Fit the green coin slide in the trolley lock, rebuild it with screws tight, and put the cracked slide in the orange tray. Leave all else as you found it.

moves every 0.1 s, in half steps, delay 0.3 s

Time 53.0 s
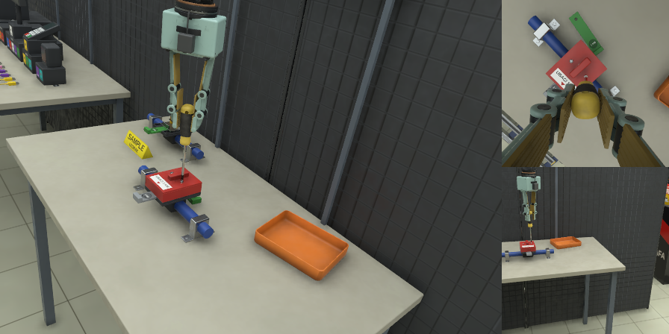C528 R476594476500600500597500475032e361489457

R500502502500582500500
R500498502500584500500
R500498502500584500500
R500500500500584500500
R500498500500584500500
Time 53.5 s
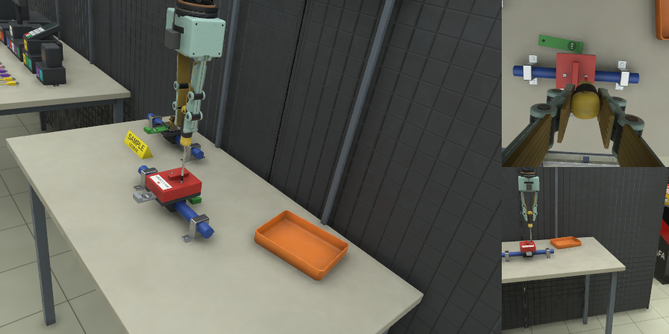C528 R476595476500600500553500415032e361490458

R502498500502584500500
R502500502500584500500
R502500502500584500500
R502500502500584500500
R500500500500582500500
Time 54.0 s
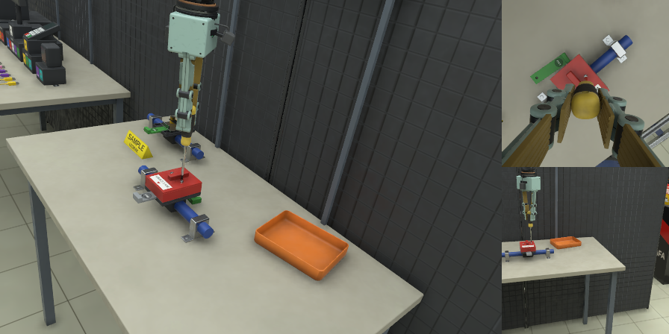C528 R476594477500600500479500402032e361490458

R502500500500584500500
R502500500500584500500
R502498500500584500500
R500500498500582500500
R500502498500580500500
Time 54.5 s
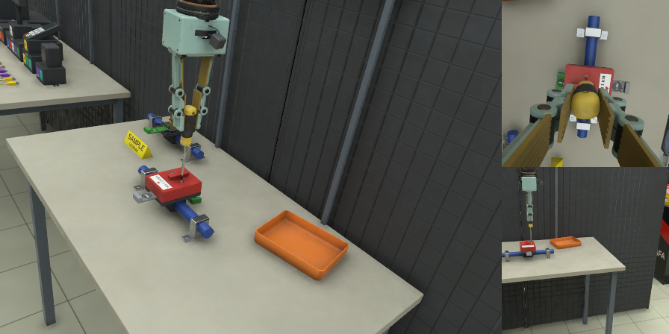C528 R476595477500600500417500444032e362491458

R500508500500556500500
R500512500500522500500
R500510500500476498500
R500504500500440500500
R500504502500420500500
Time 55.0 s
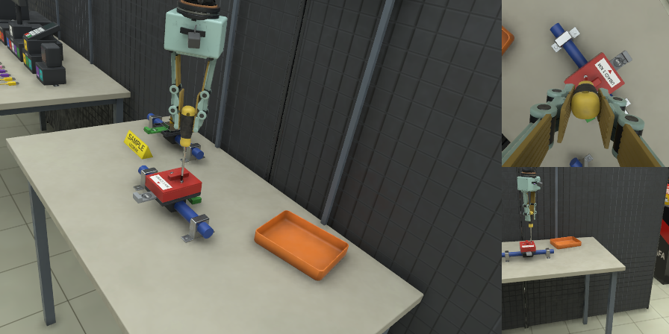C528 R477595477500600500401500510032e362491458

R500504502500416500500
R498504500500414500500
R500504500500414500500
R500504500500414500500
R498504500500416500500
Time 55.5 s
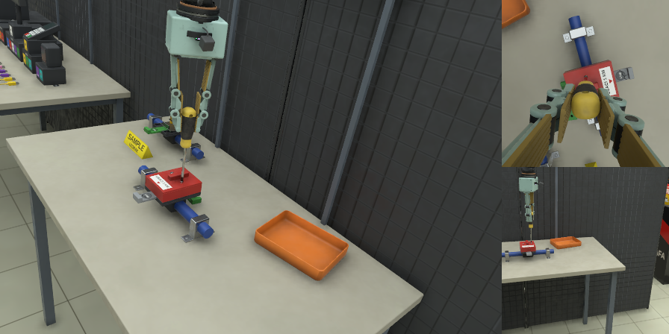C528 R476596477500600500407500463032e362491458

R498504500500416500500
R500504500500414500500
R498504498500414500500
R500504498500416500500
R500504498500416500500
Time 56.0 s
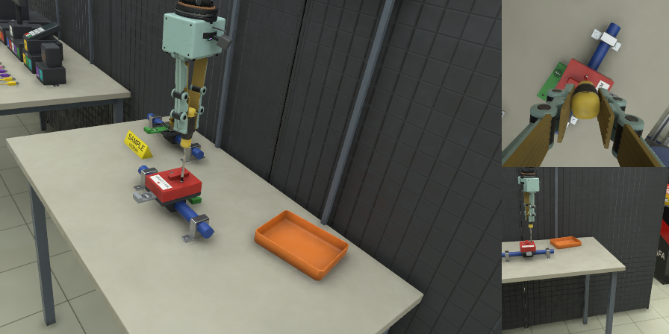C528 R476596477500600500459500409032e361490458

R500504498500416500500
R500504500500416500500
R500504500500414500500
R500504500500414500500
R500504498500416500500
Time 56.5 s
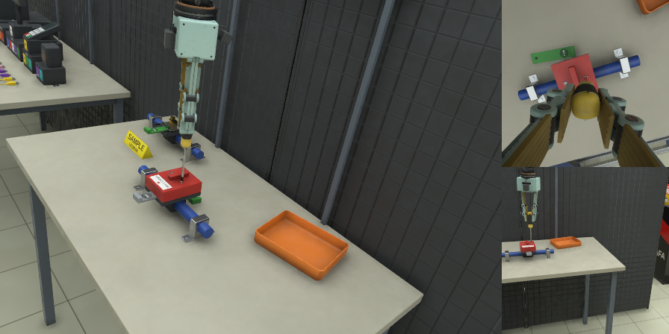C528 R476596476500600500534500406032e361490457

R500504498500416500500
R500504498500416500500
R502504500500414500500
R502504500498414500500
R502504500498416500500
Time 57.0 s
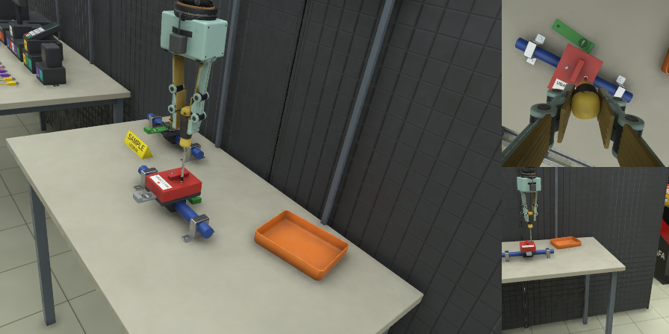C528 R476596476500600500590500456032e361489457

R502504500500416500500
R502504498500416500500
R502504500500416500500
R502504500498414500500
R502504502498414500500
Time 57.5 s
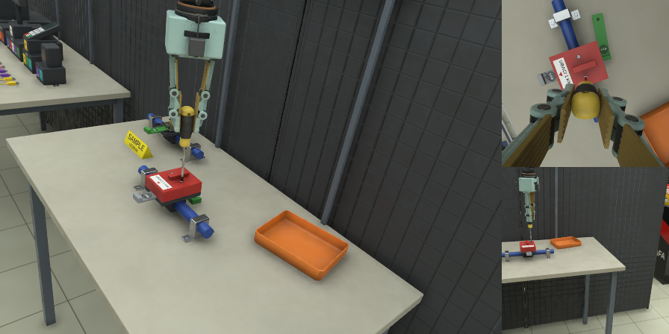C528 R476596476500600500595500531032e361490457

R502504500500416500500
R502504500500416500500
R502504500500416500500
R502504502498438500500
R500504502498470500500
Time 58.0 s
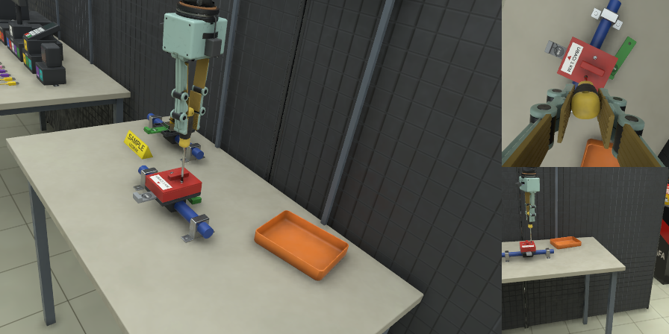C528 R476596476500600500547500588032e362491457

hold
hold
R500504498500500500500
R500496500
R500490500500506500500
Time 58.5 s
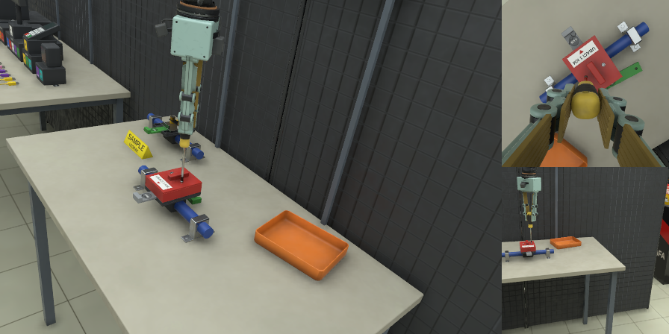C528 R477596476500600500505500600032e362491457

R500488500500534500500
R500494500500564500500
R500500500500582500500
R500500500500584500500
R498498500500582500500
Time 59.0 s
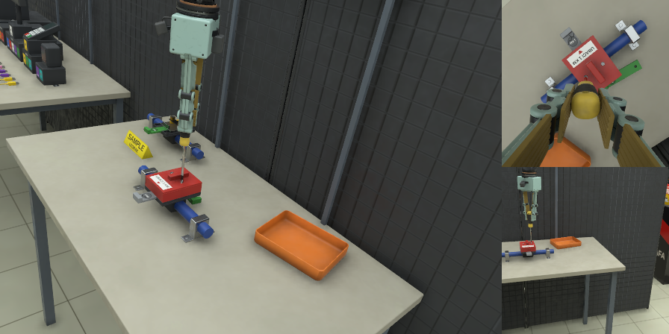C528 R477594476500600500514500599032e361490457

R498498500500582500500
R498500500500584500500
R500500500500584500500
R500500500500584500500
R498500500500584502500
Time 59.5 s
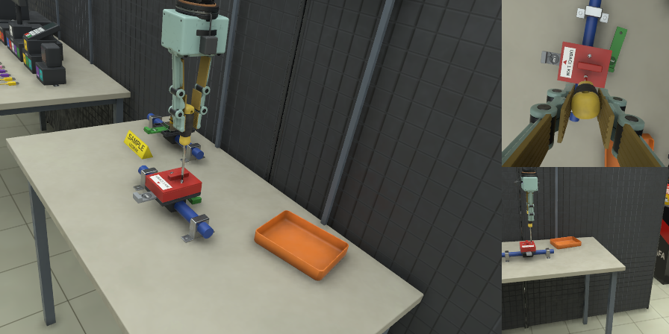C528 R476594476500600500578500562032e361490457

R498500500500584500500
R498500500500582500500
R498498502500582500500
R500498502500584500500
R500500502500584500500
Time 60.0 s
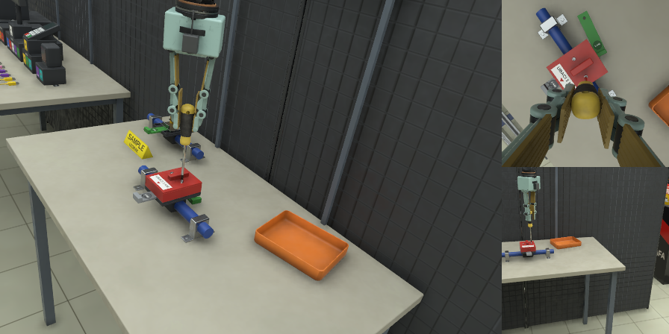C528 R476595476500600500600500490032e361490457

R500500500500584500500
R500500500500584500500
R500500502500584500500
R500500502500584500500
R500500502500584500500
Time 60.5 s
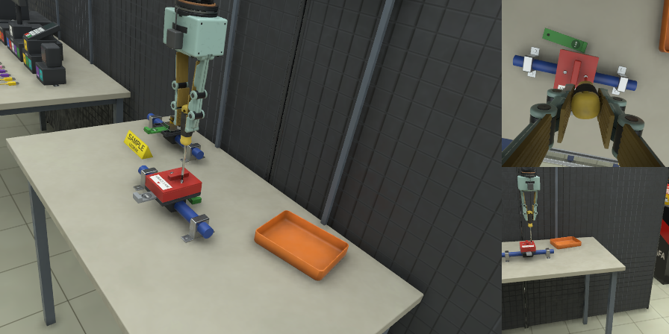C528 R476594476500600500565500424032e361490458

R500498502502582500500
R500498502502584500500
R500498500500584500500
R502500500500584500500
R502500500500582500500
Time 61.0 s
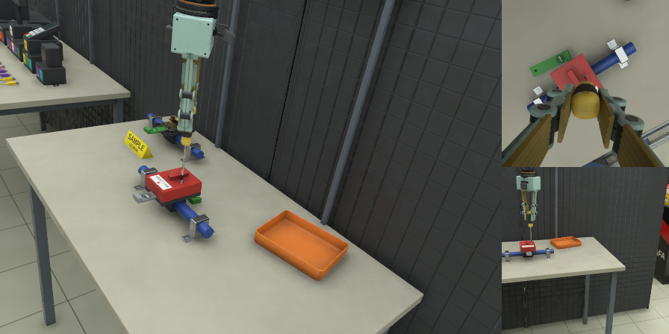C528 R476594477500600500494500400032e361490458

R502500500500584500500
R502500500500584500500
R502500500500584500500
R500500500500582500500
R500500500500582500500
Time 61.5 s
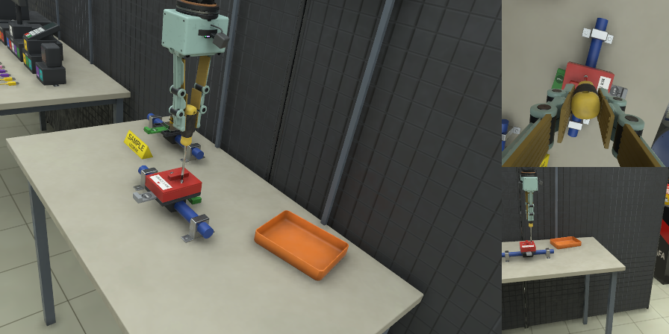C528 R476594477500600500426500432032e361490458

R500502500500582500500
R502506500500556500500
R500512500
R500510500500476500500
R498504500500442500500
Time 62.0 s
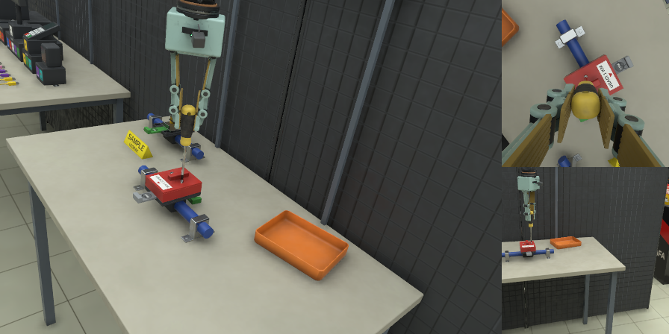C528 R476595477500600500400500502032e362491458

R500504500500420500500
R500504500500416500500
R500504500500414500500
R498504500500414500500
R498504500500414500500
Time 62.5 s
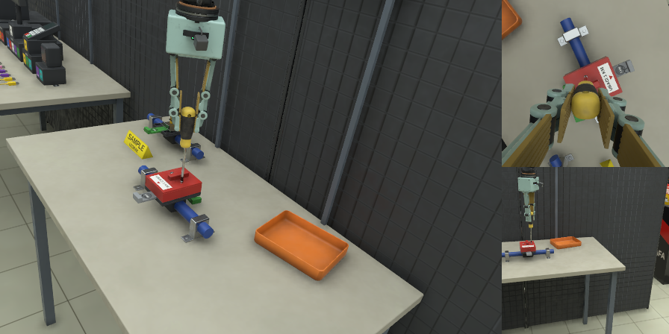C528 R476596477500600500403500477032e362490458

R500504500500414500500
R500504500500414500500
R500504500500414500500
R500504500500414500500
R500504500500414500500
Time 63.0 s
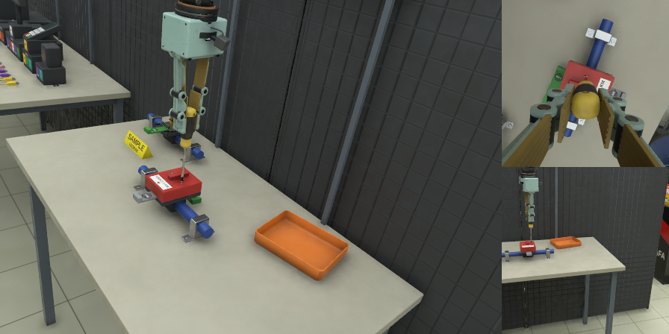C528 R476596477500600500446500416032e361490458

R500504500500414500500
R500504498500414500500
R500504498500416500500
R500504498500416500500
R500504500500414500500
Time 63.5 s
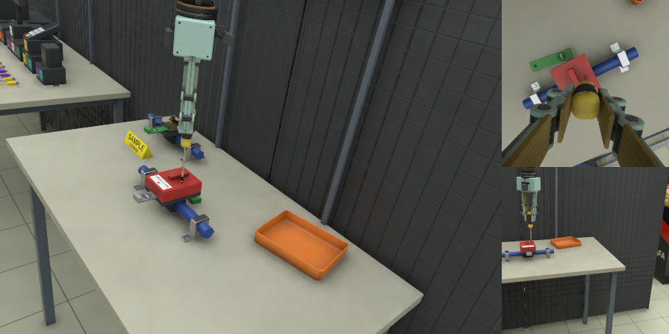C528 R476596476500600500519500402032e361490458

R500504500500414500500
R500504500500416500500
R500504498500416500500
R502504500500414500500
R502504500500414500500
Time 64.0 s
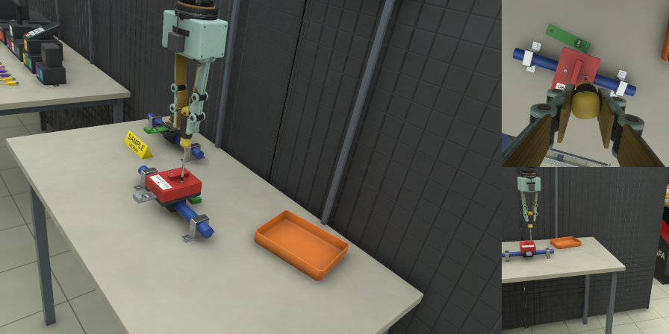C528 R476596476500600500582500443032e361490457

R502504500500416500500
R502504500500416500500
R500504500500416500500
R502504500500416500500
R502504500500416500500
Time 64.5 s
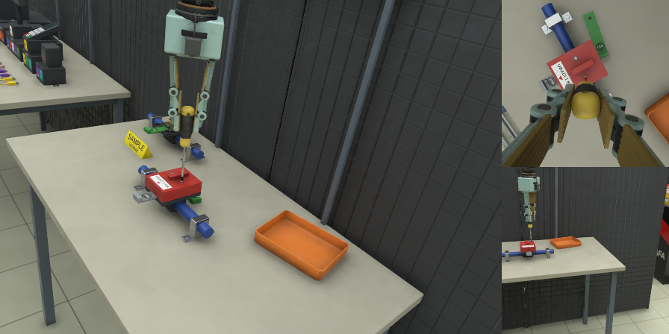C528 R476596476500600500599500516032e361490457

R502504500500416500500
R502504502498416500500
R502504502498416500500
R502504502500416500500
R502504500500436500500
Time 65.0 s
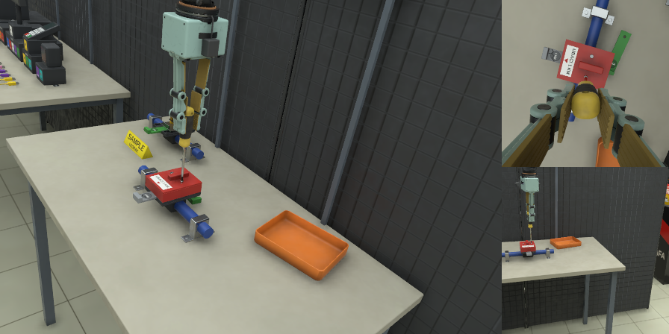C528 R476596476500600500560500580032e362490457

R500504500500470500500
hold
hold
R500504500500500500500
R500498500
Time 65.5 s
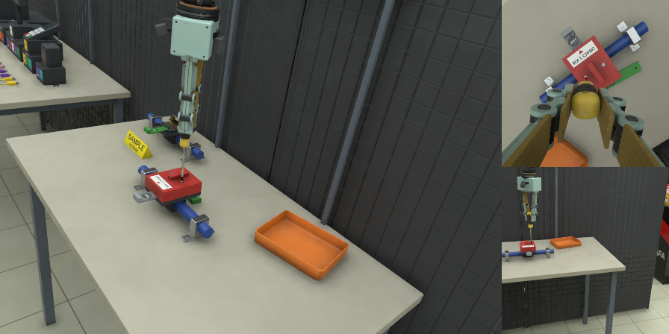C528 R477596476500600500505500600032e362491457

R500490500500506500500
R500490500500534500500
R500492500500564500500
R500498500500582500500
R500500498500584500500
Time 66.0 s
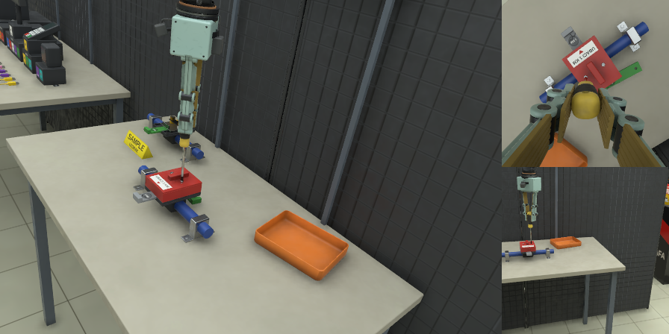C528 R477595476500600500506500600032e361490457

R500500498500582500500
R500500500500582500500
R498498500500584500500
R498498500500584500500
R498498500500584500500
